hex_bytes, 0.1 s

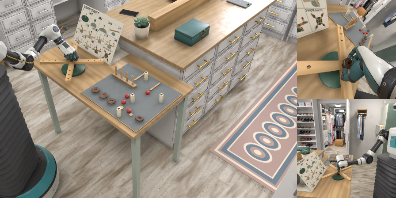R -488 1207 1649, 0 100 0, 88 0 -47, 19, tips 16 23 106, 17 70 108, 7 45 62, -10 42 56, -22 42 51. Base. Camera 2088, 1 69 73, 100 -2 0

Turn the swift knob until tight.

7FF7FA8048038019F3F41800800800800800800800800800800800800800800800800800800
